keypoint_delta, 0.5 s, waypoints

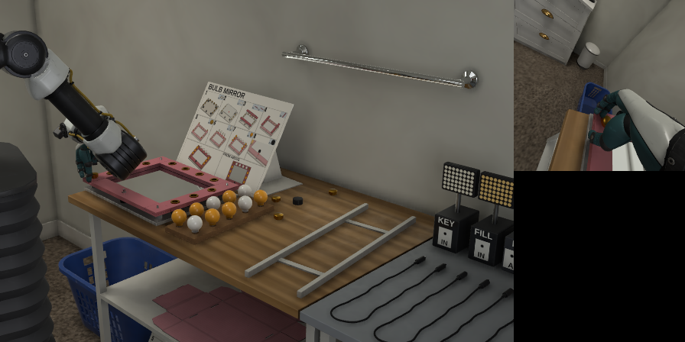R -515 719 1985, 0 100 0, -46 0 89, 34, tips 16 24 124, 24 72 125, 7 73 125, -10 40 66, -22 39 60. Base. Camera 779, 0 34 94, 100 1 0

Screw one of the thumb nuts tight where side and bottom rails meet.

R544502524499499503503500495t499499500i500499500m499495499r500500500l500500500 B500500499
